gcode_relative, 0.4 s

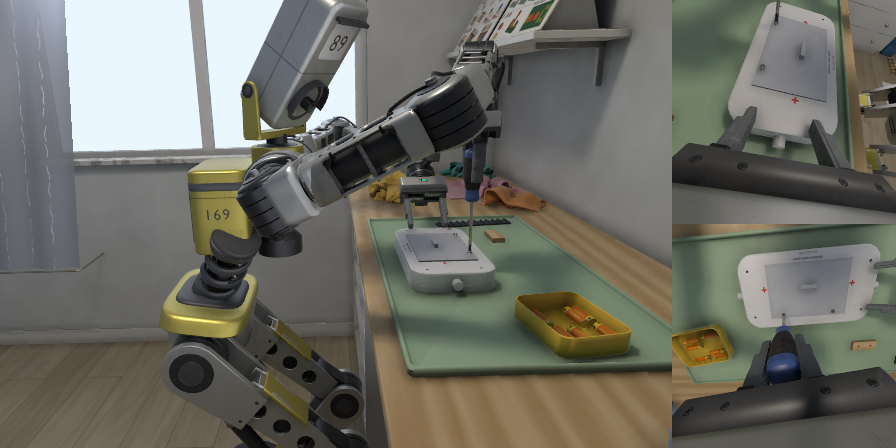R 412 -58 211, 0 0 -100, -14 99 0, 29. L 370 142 63, 0 -75 -66, -100 0 0, 70. Base. Camera 136 -999 383, 1 96 -27, 100 -2 -2

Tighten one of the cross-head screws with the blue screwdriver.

T1 G91 G1 X1.0 Y0.5 Z-2.1 A0.2 B0.3 C-41.7 S0.3
